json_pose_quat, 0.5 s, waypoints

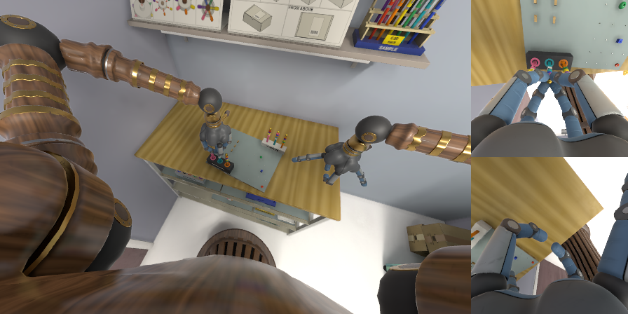R 494 -321 990, 0 0 -100, -98 22 0, 18, tips 0 -19 163, 146 0 157, 0 19 163, -146 0 158. L 519 180 998, 0 0 -100, 51 -86 0, 7, tips 0 14 178, 14 0 179, 0 -13 178, -13 0 178. Base. Camera 105 12 1619, 53 11 -84, 19 -98 0
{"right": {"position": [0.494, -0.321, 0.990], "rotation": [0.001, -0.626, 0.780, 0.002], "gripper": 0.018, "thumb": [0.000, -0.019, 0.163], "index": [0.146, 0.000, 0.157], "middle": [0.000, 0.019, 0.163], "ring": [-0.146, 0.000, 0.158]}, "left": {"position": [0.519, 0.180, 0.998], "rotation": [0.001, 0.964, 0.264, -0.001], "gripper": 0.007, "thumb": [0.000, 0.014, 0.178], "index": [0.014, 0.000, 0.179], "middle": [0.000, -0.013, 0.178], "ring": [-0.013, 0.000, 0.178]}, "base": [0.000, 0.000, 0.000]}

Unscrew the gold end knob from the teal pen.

{"right": {"rotation": [0.000, -0.626, 0.780, 0.002], "ring": [-0.145, 0.000, 0.158]}, "left": {"position": [0.518, 0.180, 0.998], "rotation": [0.000, 0.788, 0.616, 0.002], "gripper": 0.000, "thumb": [0.000, 0.005, 0.174], "index": [0.000, 0.000, 0.171], "middle": [0.000, 0.000, 0.171], "ring": [0.000, 0.000, 0.171]}, "base": [0.000, 0.001, 0.000]}
